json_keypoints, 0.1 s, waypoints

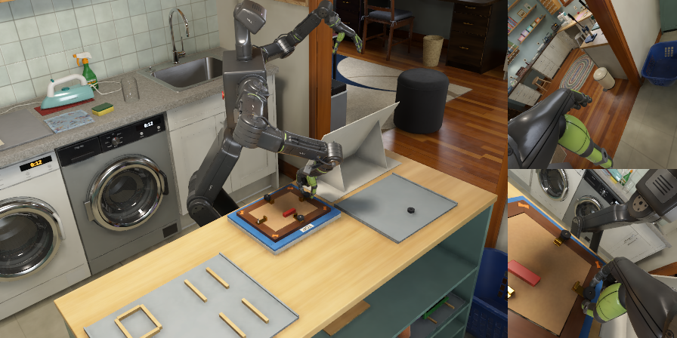R 209 -436 62, 1 1 -100, -61 79 0, 14, tips 15 27 124, 15 68 125, 7 43 68, -9 40 60, -21 40 54. L 509 338 330, 0 0 -100, -100 0 0, 96, tips 15 12 123, 21 -106 124, 4 -106 125, -13 -107 122, -28 -104 102. Base. Camera -5 -1944 1061, 2 86 -50, 100 -5 -6
{"right": {"points": [208.3, -436.5, 182.1, 219.2, -449.3, 62.1, 198.5, -422.4, 62.1], "thumb": [14.9, 26.6, 124.0], "index": [14.9, 68.1, 125.4], "middle": [6.9, 42.9, 68.0], "ring": [-9.5, 40.2, 59.7], "little": [-21.3, 40.4, 53.8]}, "left": {"points": [509.1, 337.7, 450.4, 450.8, 337.6, 330.5, 566.8, 337.7, 330.2], "thumb": [15.0, 12.0, 123.1], "index": [21.1, -105.6, 124.2], "middle": [4.0, -106.2, 125.3], "ring": [-12.6, -106.9, 121.5], "little": [-28.1, -104.4, 102.2]}, "base": [0.0, 0.0, 0.000]}

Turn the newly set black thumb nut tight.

{"right": {"points": [207.9, -435.7, 181.3, 223.4, -443.6, 61.3, 192.9, -428.0, 61.2], "thumb": [15.0, 26.2, 124.0], "index": [14.9, 68.0, 125.4], "middle": [5.9, 43.4, 72.4], "ring": [-9.5, 40.3, 63.9], "little": [-21.6, 40.4, 55.3]}, "left": {"points": [508.7, 337.8, 450.5, 450.5, 337.6, 330.6, 566.5, 337.6, 330.4]}, "base": [0.3, 0.3, 0.000]}
